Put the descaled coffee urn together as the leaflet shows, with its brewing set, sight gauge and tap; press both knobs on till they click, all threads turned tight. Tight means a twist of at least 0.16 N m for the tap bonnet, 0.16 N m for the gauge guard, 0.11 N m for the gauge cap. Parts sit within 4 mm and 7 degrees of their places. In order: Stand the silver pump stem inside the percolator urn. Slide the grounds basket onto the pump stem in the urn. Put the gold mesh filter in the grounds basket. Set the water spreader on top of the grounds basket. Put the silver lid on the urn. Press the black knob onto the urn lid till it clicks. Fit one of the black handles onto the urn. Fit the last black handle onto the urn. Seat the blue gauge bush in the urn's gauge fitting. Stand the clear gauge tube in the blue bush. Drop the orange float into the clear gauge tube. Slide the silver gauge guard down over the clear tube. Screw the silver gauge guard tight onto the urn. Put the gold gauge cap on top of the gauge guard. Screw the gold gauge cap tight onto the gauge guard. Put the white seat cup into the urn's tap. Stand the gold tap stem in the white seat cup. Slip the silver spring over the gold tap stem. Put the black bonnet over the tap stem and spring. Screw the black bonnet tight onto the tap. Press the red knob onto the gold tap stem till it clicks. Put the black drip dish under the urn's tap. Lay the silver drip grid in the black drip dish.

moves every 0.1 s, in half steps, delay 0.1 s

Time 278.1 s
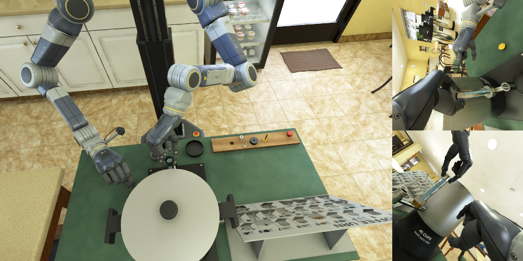C553 R447654313548561437554423466030t515515624i515578625m507544574r490540566l479539559e355619404 L480631323519582446595499530009t516470624i515436626m506456567r490460559l479461554e547620406

L514500503502594502500m500500497r500499498l500499498e530460479
L514500499502596500500
L512502497502602500500
L511500495500602502500m500499498r499499499l500499499
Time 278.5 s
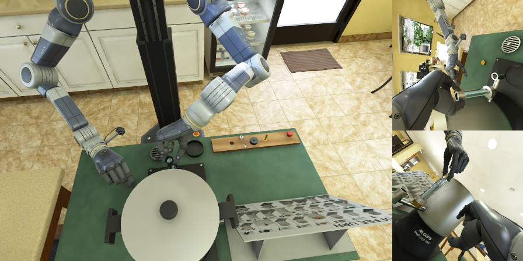C553 R447654313548561437554423466030t515515624i515578625m507544574r490540566l479539559e355619404 L481631323484582446595499469009t515470624i515436626m506456564r490459557l478459552e551613401

L511500495500598502500
L507500495500586500500
L504498498502550500500
L502498502502516500500
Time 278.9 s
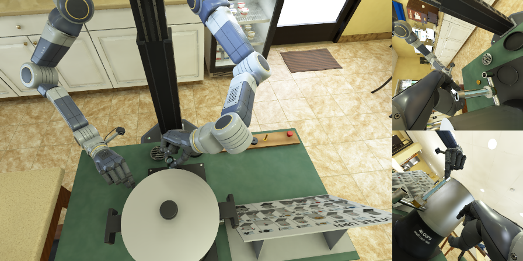C553 R447654313548561437554423466030t515515624i515578625m507544574r490540566l479539559e355619404 L481631323449582472548500412009t516470624i515436626m506455562r490458556l478458551e540598382

hold
hold
Lt500492498i502510497r500499500
Lt500498499i500503499r500499500
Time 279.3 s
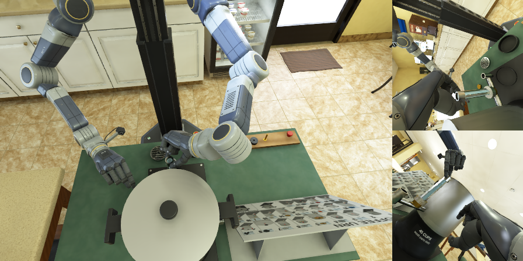C553 R447654313548561437554423466030t515515624i515578625m507544574r490540566l479539559e355619404 L481631323449582474545501411010t516470624i515436626m506455562r490458556l478458551e540598381

Lt500501500i500499500r500501500
Lt500502500i500498500r500501500
Lt500503500i500497500
Lt500504500i500495500m500500501l500500501
Li500496500m500501505r500502503l500500503
L500498502i500498500m500502507r500501506l500501503
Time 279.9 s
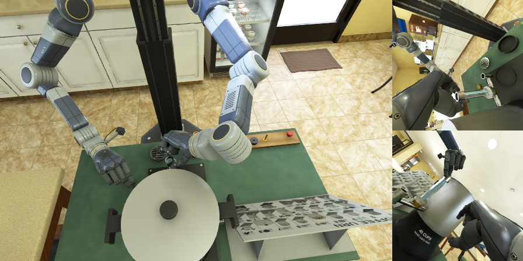C553 R447654313548561437554423466030t515515624i515578625m507544574r490540566l479539559e355619404 L482631323449582474545501411017t515475624i515431626m506455563r490459556l478458551e540598381

L500498502498492500500m500502507r500501505l501502505
L497500506498458498500m500500503l501501503e536530538
L497500510500424498500m500500502r500500502
L497498514500408500500m500500502r500500502l500500502
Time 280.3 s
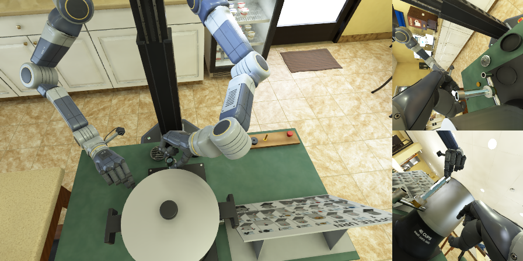C553 R447654313548561437554423466030t515515624i515578625m507544574r490540566l479539559e355619404 L481632323454582467557499418017t515476624i515430626m507457570r490460562l478460556e544601385

L493498511500400502500m500500502r500500502e535562584
L489498507498398502500m500500502r500500502
L487496505498404502500m500499502r500500502l500500502
L488496503498410502500
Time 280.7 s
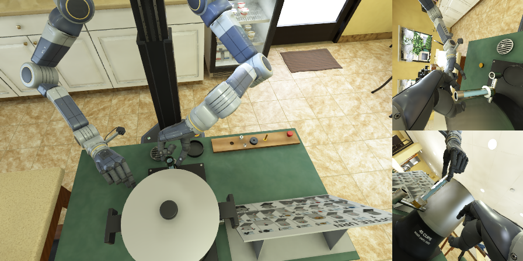C553 R447653313548561437554423466030t515515624i515578625m507544574r490540566l479539559e355619404 L482632324488583445597499477017t515476624i515430626m507457572r490460564l478460558e551614402

L488498501500412500500l501500501
L488498499500410500500m500500501l501501501
L490498497498404500500
L493498493498394498500
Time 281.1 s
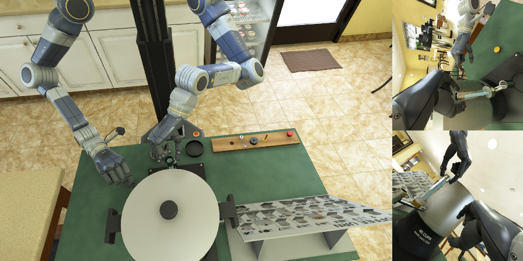C553 R447654313548561437554423466030t515515624i515578625m507544574r490540566l479539559e355619404 L480631323529583452586499551018t515476624i515430626m507457574r490460566l479461560e541621401

L493498493498404498500t499496500i500506500
L494496497496446498500
Lt499496500i500507500
Lt500499500i500505500
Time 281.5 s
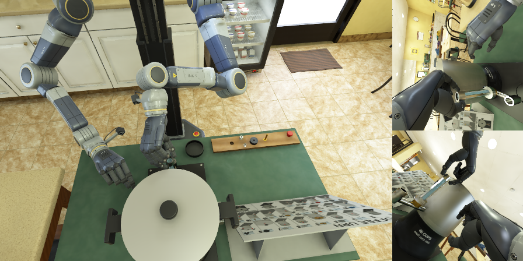C553 R447654313548561437553423466030t515515624i515578625m507544574r490540566l479539559e355619404 L480631323550582473548500588012t515473624i515435626m507457574r490460566l479461560e529620393

L504500504500500500500t501497499i501505498l500500499
Lt501492498i502509497m500500498r500499498l500500498
Lt501488497i502513496m500500497r500500497l501500497
Lm500500497r500500497
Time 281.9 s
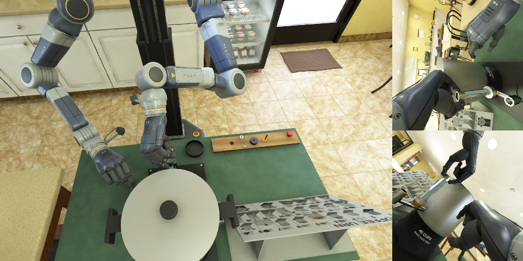C553 R447654313548561437554423466030t515515624i515578625m507544574r490540566l479539559e355619404 L480631323550582472548500588010t515471624i516436625m507457573r490460565l479461558e529620393

L502500504500518500500i502513496m500500497r500500497l501499497
L505500509502562500500m500500497r500500497
L509500511502596500500m500500497r500500497l500500498e584506563
L511500511500600500500t501489497m500500497r500500497l500500498e585490555
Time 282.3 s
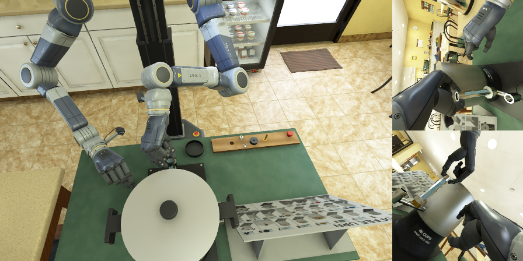C553 R447654313548561437553423466030t515515624i515578625m507544574r490540566l479539559e355619404 L480631323544582463565499576009t515471624i516437625m507457570r490460561l479460555e534622397

L511500509500592500500
L512502505500588500500m500500497r500499497l500499498
L512500503502588502500
L512500501502592502500m500500497l500499498
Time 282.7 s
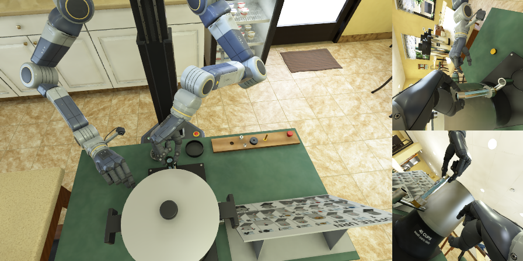C553 R447654313548561437554423466030t515515624i515578625m507544574r490540566l479539559e355619404 L480631323510582443599499515009t515470624i515436625m507457566r490460558l479460553e550617405

L514502499502598500500
L512500497502602500500m500499498r500499499l500499499
L511500495500600500500
L509500495500596500500
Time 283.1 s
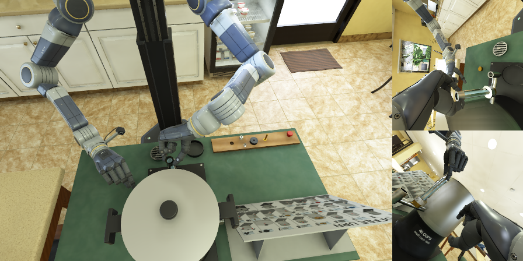C553 R447654313548561437554423466030t515515624i515578625m507544574r490540566l479539559e355619404 L481631323465582455579500439009t515470624i515436625m507456563r490459556l478459551e549604391

L506498497502576500500t501495499i501508498
L504498500502540500500t500499500i500501500
L502498502t500501500i500499500
Lt499503500i500497500
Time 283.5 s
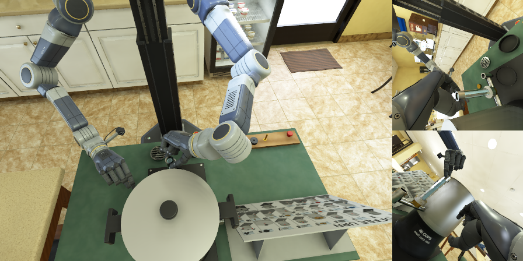C553 R447654313548561437554423466030t515515624i515578625m507544574r490540566l479539559e355619404 L481631323448582474545501411010t515470624i515435626m507456563r490458556l478458551e541597381

Lt500504500i501497500
Li500497500
Lm500501504r500501502l501502502
Lt500501500m500502507r500501506l501503503
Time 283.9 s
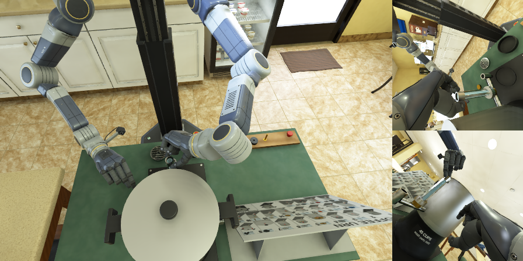C553 R447654313548561437554423466030t515515624i515578625m507544574r490540566l479539559e355619404 L482631323449582475545501411016t515475624i515431626m507456563r490458556l478458551e541596381

L500500504498482500500m500502507r500501505l500502505
L497500508498446498500m499500506e547540551
L497500512500418500500t500501501m499499505r500500502l500500503e558556577
L495498512500406502500r500500502e549560584
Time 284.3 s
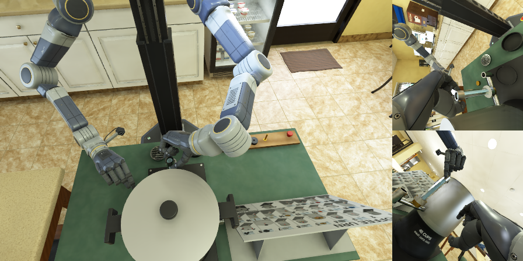C553 R447654313548561437554423466030t515515624i515578625m507544574r490540566l479539559e355619404 L481632323459583462567499426016t515475624i515430626m506458571r490460562l478461556e549604391

L491498509500402500500t500501500l501500502
L489498507500404500500r500500502
L487496505498410502500r500500502l500500502
L488498503498414502500r500500502
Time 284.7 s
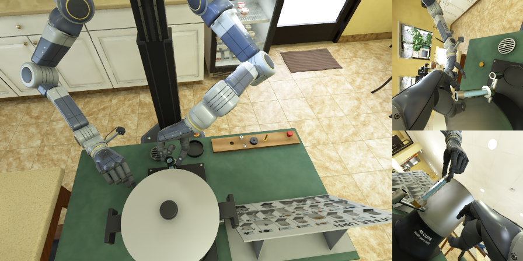C553 R447654313548561437554423466030t515515624i515578625m507544574r490540566l479539559e355619404 L481632323495583444599499489018t515476624i515430626m506457574r490460564l479461558e553613404

L488498501498414500500
L490498499498412500500
L490498497498406500500
L490498495500396500500
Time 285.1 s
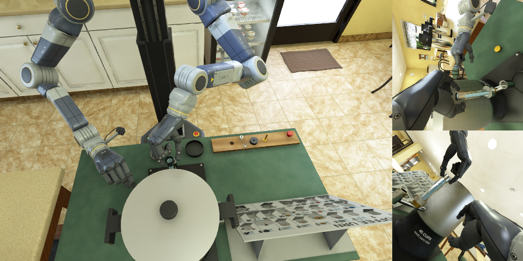C553 R447654313548561437554423466030t515515624i515578625m507544574r490540566l479539559e355619404 L480632323525582449590499544018t515476624i515430626m506457574r490460566l478461559e547618403

L492498495498406500500t500495500i500506500
L496496498496446498500
Li500506499
Lt500499500i500504499
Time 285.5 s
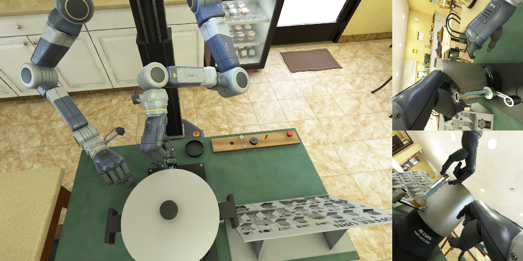C553 R447654313548561437553423466030t515515624i515578625m507544574r490540566l479539559e355619404 L480631323550582472547501588012t515473624i515435626m506457574r490460566l478461559e531619392

Lt500496499i500506498
Lt501492498i501510497m500500497r500500498l501499498
Lt501488497i502514496r500500497
Lt501489497m500500497l501499497
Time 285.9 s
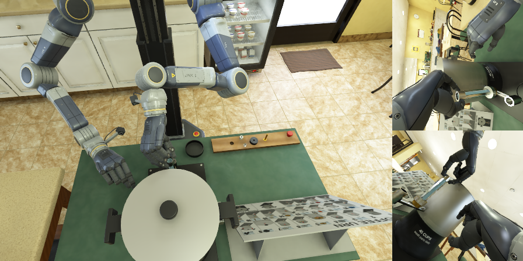C553 R447654313548561437554423466030t515515624i515578625m507544574r490540566l479539559e355619404 L480631323551582472548500588010t515471624i515436625m506457573r490460565l479461559e531619392

L501500506502518500500m500500497r500500497
L505502509502562500500m500500497r500500497l500500498
L509500511500594500500m500500497l500500498e588504566
L511500511500598502500m500500497r499500497l500500498e588486558
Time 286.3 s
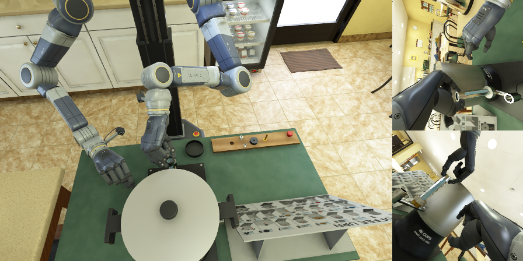C553 R447654313548561437553423466030t515515624i515578625m507544574r490540566l479539559e355619404 L480631323541582459572499570009t515471624i515437625m506457569r491460561l479460555e541620400

L511502509500590502500
L512502505502586500500m500500497r500499497l500499498
L512502503502586500500
L512500501502586500500
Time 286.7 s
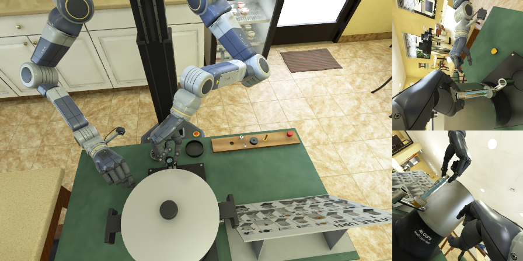C553 R447654313548561437554423466030t515515624i515578625m507544574r490540566l479539559e355619404 L481632323506582443600499509009t515470624i515436625m506456565r490459558l479459553e554612404

L514502501502592500500m500499498r500499499l500499498
L512502497502598500500
L513500495500598502500
L511500495500596502500r499499499
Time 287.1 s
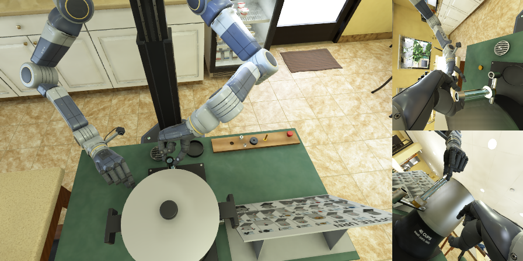C553 R447654313548561437554423466030t515515624i515578625m507544574r490540566l479539559e355619404 L481632323473582450587499451009t515470624i515436625m506456563r490458557l478458551e553606397

L507500495500586500500
L504498498500550500500
L502498502500516498500
hold
